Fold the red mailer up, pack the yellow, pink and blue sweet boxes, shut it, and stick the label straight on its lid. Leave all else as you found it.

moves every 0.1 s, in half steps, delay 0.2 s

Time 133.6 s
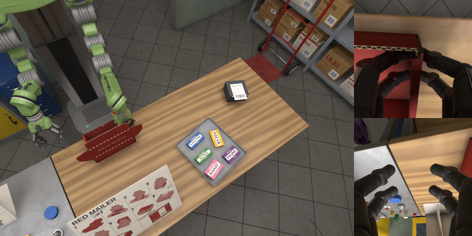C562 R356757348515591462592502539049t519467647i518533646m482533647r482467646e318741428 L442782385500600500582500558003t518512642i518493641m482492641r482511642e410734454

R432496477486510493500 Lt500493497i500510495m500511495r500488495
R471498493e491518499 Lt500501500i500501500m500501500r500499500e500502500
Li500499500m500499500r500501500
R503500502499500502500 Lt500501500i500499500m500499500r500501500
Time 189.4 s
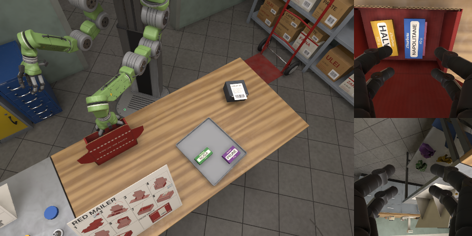C562 R325737413473585454586501450049t519467647i518533646m482533647r482467646e373732494 L432751364500600500583500555059t518538646i518463647m482463647r482537647e459707434

R502470501e499470498 L501470502e499470496
R502468501e499470498 L503468503e499468496
R501468502e499470496 L503468503e499468496
R501472502e499472498 L502472501e501472498
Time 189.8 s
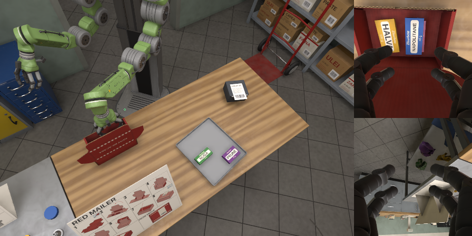C562 R325730413473585454586501450049t519467647i518533646m482533647r482467646e373725495 L432744364500600500583500555059t518538646i518463647m482463647r482537647e459700434

R501484502e502478501 L501484502e501480498
Re501492502 Le499492496
hold
Re499500498 Le501500498
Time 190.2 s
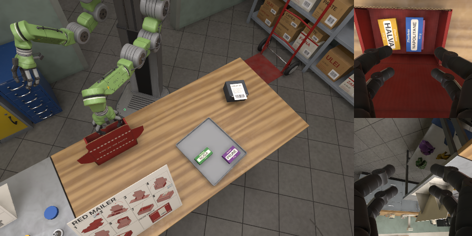C562 R325726413473585455586501449049t519467647i518533646m482533647r482467646e373719495 L432740364500600500583500555059t518538646i518463647m482463647r482537647e459694434

R502496501
L503498503t500499500i500501500m500501500r500499500
L516506527500494500500t500495500i500505500m500505500r500495500
L534518555501486502500
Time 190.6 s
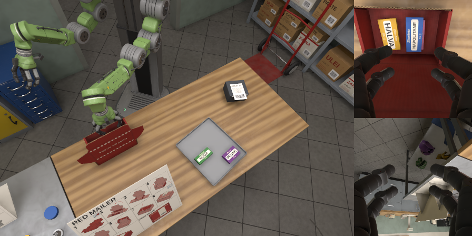C562 R325726413473585455586501450049t519467647i518533646m482533647r482467646e373719495 L432740363500600500583500555059t518538646i518463647m482463647r482537647e459694434

L546526574499482502500t500495500i500505500m500505500r500495500
L549528580499482502500t500495500i500505500m500505500r500495500
L549528578500480500500t500495500i500505500m500505500r500495500e535538573
L548528576500480500500i500505499m500505499r500495499
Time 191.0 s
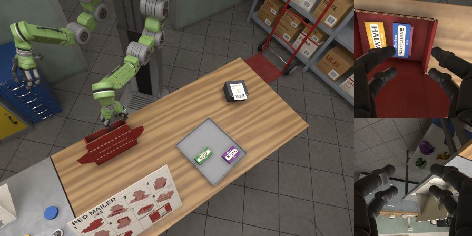C562 R325726413473585455586500450049t519467647i518533646m482533647r482467646e373719495 L439744375499600498578502563049t518532646i518467647m482468647r482533647e464700444

L546530574500480500500t500499500i500501500m500501500r500499500
L546530574502480501500i500501500r500499500
L546530576502482501500m500500501
L547528578500482500500
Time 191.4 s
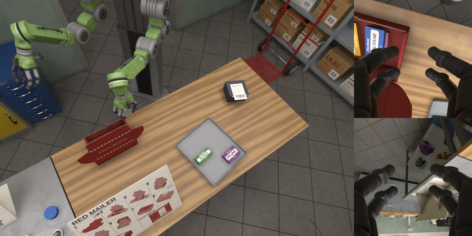C562 R325726413473585455586500450049t519467647i518533646m482533647r482467646e373719495 L449751391499600497567503574040t518528646i518472646m482472646r482528646e472708462

L535520557500486500500m500501500
L515508525
hold
hold
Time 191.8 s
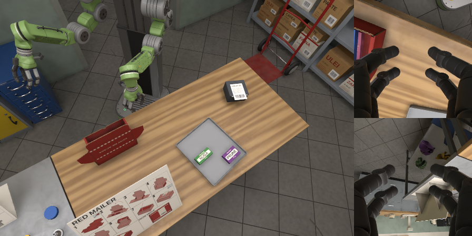C562 R325726413473585454586500450049t519467647i518533646m482533647r482467646e373719495 L457755404498600496559505581040t518528646i518472646m482472647r482528646e477717476

hold
hold
B501497503
B504491512
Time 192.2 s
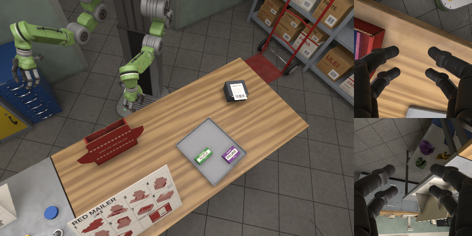C562 R325726413473585455586501450049t519467647i518533646m482533647r482467646e373719495 L456756404498600497559504581040t518528646i518472646m482472647r482528646e478717476

B509482523
B514473533
B518466542
B521459551
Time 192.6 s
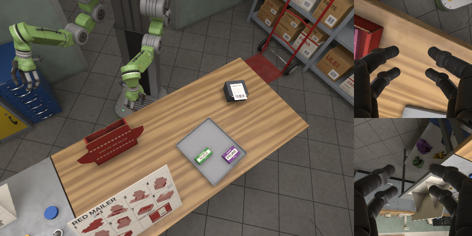C562 R326725407475585453589501454049t519467647i518533646m482533647r482467646e370719492 L458755404498600497555504584040t518528646i518472646m482472647r482528646e475717477

B525453560
B528449567
B531445572
B533442574
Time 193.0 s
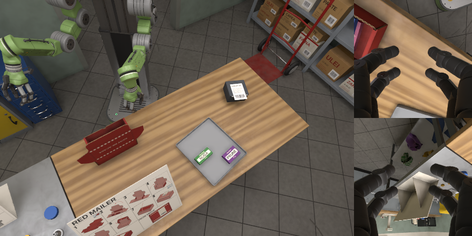C562 R325726384483585450595501469049t519467647i518533646m482533647r482467646e357719477 L456755403499600496541504591040t518528646i518472646m482472647r482528646e463717478

B534440577
B534440578
B534441578
B532443575
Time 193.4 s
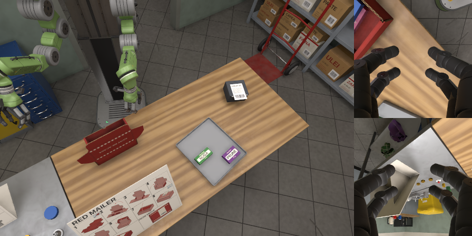C562 R332726354495585447600501491049t519467647i518533646m482533647r482467646e342719451 L455755402500600496519504598040t518528646i518472646m482472647r482528646e446717476

B530445571
B528449565
R502496505 B525454559
B522460551
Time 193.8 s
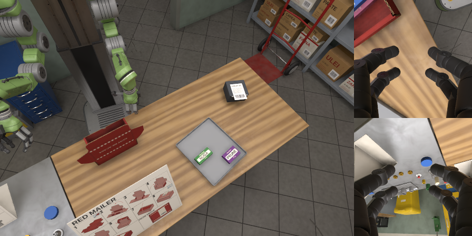C562 R346726326507585448599500514049t519467647i518533646m482533647r482467646e334719423 L455756400501600496496504600040t518528646i518472646m482472647r482528646e429717471

B518466543
B513474533
B508482523
B504491512
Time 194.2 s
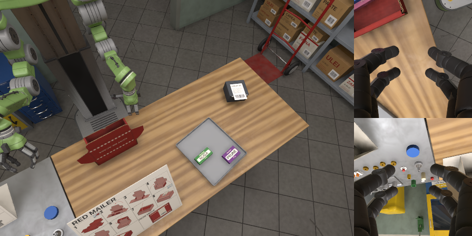C562 R358726309514585449596500528049t519467647i518533646m482533647r482467646e332719402 L455756399501600497482503598040t518528646i518472646m482472647r482528646e418717465

hold
hold
hold
hold
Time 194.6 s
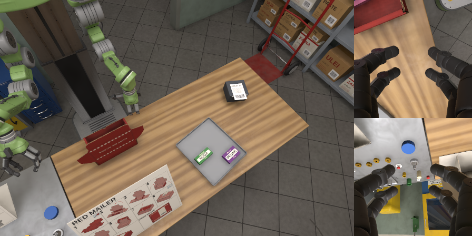C562 R361726307516585450595501531049t519467647i518533646m482533647r482467646e332719397 L455755399501600497479504598040t518528646i518472646m482472647r482528646e415717463

hold
hold
hold
hold
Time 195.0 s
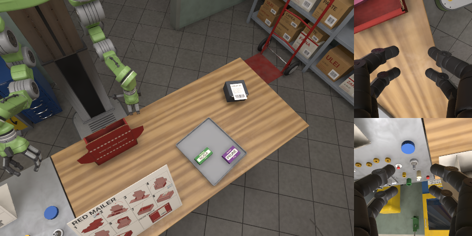C562 R361726307516585449595501531049t519467647i518533646m482533647r482467646e332719397 L455756399501600497479504598040t518528646i518472646m482472647r482528646e415717463

hold
hold
L522504500498484499500
Re501498498 L543508497498470499500e521516482
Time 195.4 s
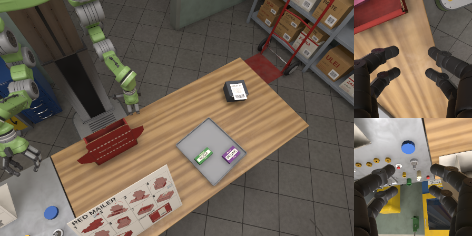C562 R361726307516585449595501531049t519467647i518533646m482533647r482467646e332719397 L455756399501600497479504598040t518528646i518472646m482472647r482528646e415717463

L550508492496466500500
L550500489497468498500
L549482484497474498500
L546466477498480499500
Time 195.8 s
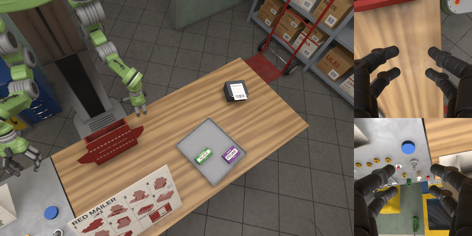C562 R361726307516585450595501531049t519467647i518533646m482533647r482467646e332719397 L464757398502600495459505591040t518528646i518472646m482472647r482528646e418719460

L545448467498486499500
L546432458498490499500
L546424454498494499500
L541426458e541448451
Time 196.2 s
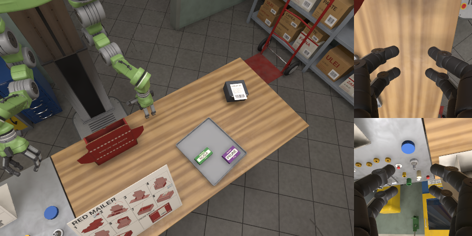C562 R361726307516585449595501531049t519467647i518533646m482533647r482467646e332719397 L475749391503600495447506584040t518528646i518472646m482472647r482528646e426713453

L523452475498498499500e525470469
L507480493
hold
hold
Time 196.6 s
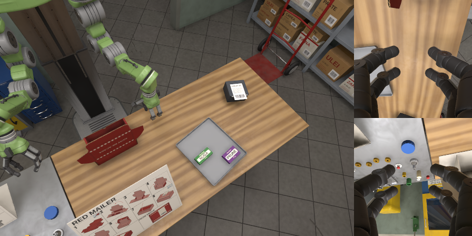C562 R361726307516585449595501531049t519467647i518533646m482533647r482467646e332719397 L482737383503600495445506583040t518528646i518472646m482472647r482528646e434702443

R508506503509510497500t500498500i500502500m500502500r500498500 L483480470
R518512502522522492500e517484470 L467464436
R523514498527526491500r500498500e518478464 L451468425e500478471
R521516497527524491500 L437484431
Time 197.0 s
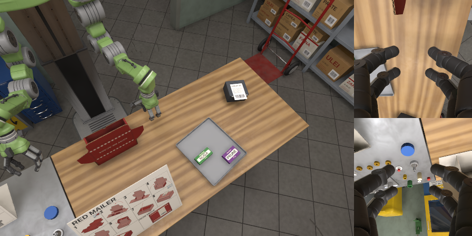C562 R363727308515587453597497526051t519466647i518533646m482534647r482467646e332718397 L480734379504600494445507583040t518528646i518472646m482472647r482528646e434701441

R518516502525524490500 L426494438
R517512506525524490500 L420498446
R520510506525524490500e513476468 L417498451
R521514504525526490500 L418498450
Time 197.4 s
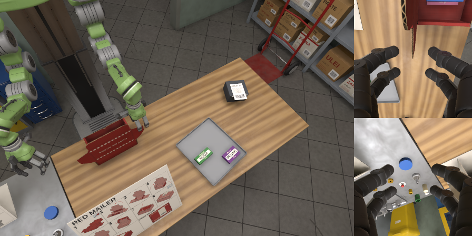C562 R367731307514594468599488506053t519466647i518534646m482534647r482465646e335712390 L466731364504600495445507583040t518528646i518472646m482472647r482528646e431696433

R521516501525526490500 L418504447
R522516500525524490500 L419510448
R521514501524524492500 L423518450e472512463
R519514503524524492500e505488484 L428524456e472514465
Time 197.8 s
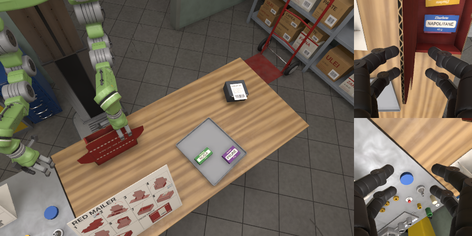C562 R372734308516598485597482484053t519466647i518534646m482534647r482465646e337706384 L448732352504600494445507583040t518528646i518472646m482472647r482528646e424694426

R519514503524524489500 L454516475
R519514503525524490500
R521514504525526490500 L500498504
R521514504524526492500
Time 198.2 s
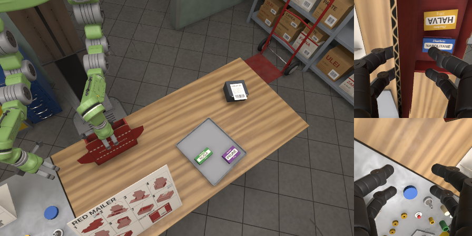C562 R376738308521598500591480463053t519466647i518534646m482534647r482465646e339702379 L436736344504600495445507583040t518528646i518472646m482472647r482528646e418695421

R519514503524524492500
R519516503525524490500e501494472
R519516503525526490500e500504474
R519516503525524490500e501510472 Le502498497
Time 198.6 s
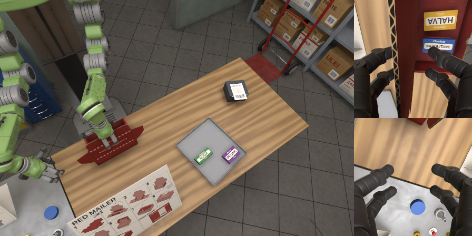C562 R381742309528595514580484443053t519466647i518534646m482534647r482465646e340697373 L436735345504600494445507583040t518528646i518472646m482472647r482528646e418696421

R519514503524524489500e500512474 Le502494497
R519516503524524489500
R521514504524524489500
R525514502524522489500 L501498503
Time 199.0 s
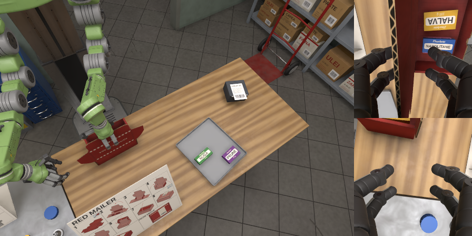C562 R386746309539589525567492426053t519466647i518534646m482535647r482465646e340698368 L436736344504600494445507583040t518528646i518472646m482472647r482528646e418696421

R534510496522514484500
R540508490522508476500
R547504485520504472500
R547502485518502471500
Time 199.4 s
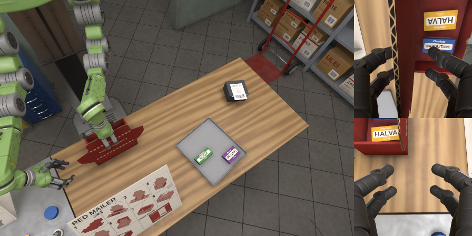C562 R394748308554576537556500417053t519466647i518534646m482535647r482465646e340697360 L436735344504600494445507583040t518528646i518472646m482472647r482528646e418695421

R531500492510502480500
hold
R501496506498500499500
Lt500497500i500502500m500503500r500498500
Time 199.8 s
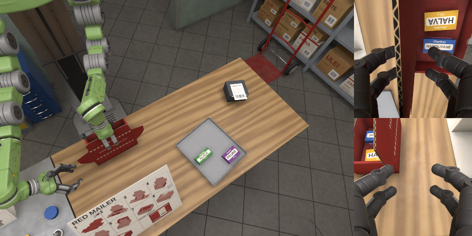C562 R401749305564564543555500417053t519466647i518534646m482535647r482465646e341695353 L436736344504600494445507583040t518528646i518472646m482472647r482528646e418695421

Lt500495500i500505500m500505500r500495500
Lm500505500
Lt500495500i500505500m500505500r500495500
Lt500495500i500504500m500505500r500495500
